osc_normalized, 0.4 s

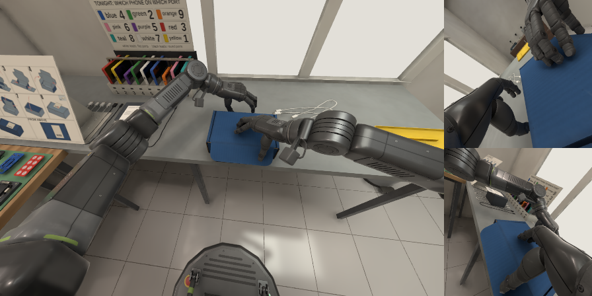R 495 -22 75, 11 34 -93, 64 69 33, 96, tips 18 -15 122, 21 101 126, 4 106 125, -13 107 122, -28 104 102. L 672 7 58, 18 -35 -92, 2 94 -35, 66, tips 15 -6 124, 24 -87 126, 7 -87 125, -10 -40 66, -22 -39 59. Base. Head 8 40. Camera 190 11 447, 59 11 -80, 14 -99 -3

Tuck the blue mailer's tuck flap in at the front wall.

[-0.007, 0.013, 0.020, -0.047, 0.047, -0.050, -0.82, -0.008, 0.010, 0.007, 0.000, 0.000, 0.000, 0.000, 0.000, 0.000, 0.000, 0.000, 0.000, 0.000, 0.000, 0.000, -0.039, -0.001, -0.014, 0.000, 0.003, -0.008, -0.38, 0.000, 0.000, 0.000, 0.000, 0.000, 0.000, 0.000, 0.000, 0.000, 0.000, 0.000, 0.000, 0.000, 0.000, 0.000, 0.000, 0.000, 0.000, 0.000, 0.000]
